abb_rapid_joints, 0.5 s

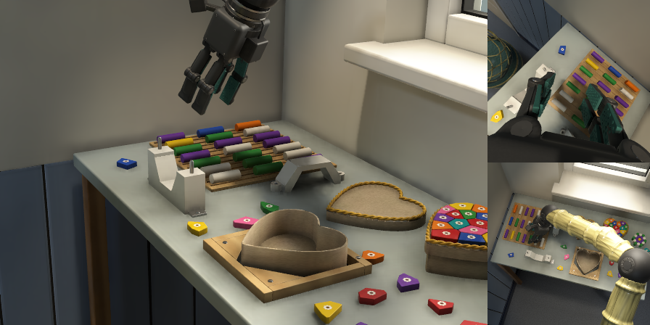R joints 123 28 38 93 -27 -44 110, 806 -87 946, -2 45 -89, 100 4 0, 58. Torso joints 615. Camera -123 -899 1295, 73 58 -35, 63 -78 1
MoveAbsJ [122.9,28.0,37.5,93.3,-27.4,-43.8,109.9], vmax, fine, tool0;
g_MoveTo 57.9;
Set_torso [615.3];

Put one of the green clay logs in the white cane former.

MoveAbsJ [119.8,25.3,33.7,95.6,-22.6,-21.1,125.3], vmax, fine, tool0;
g_MoveTo 57.3;
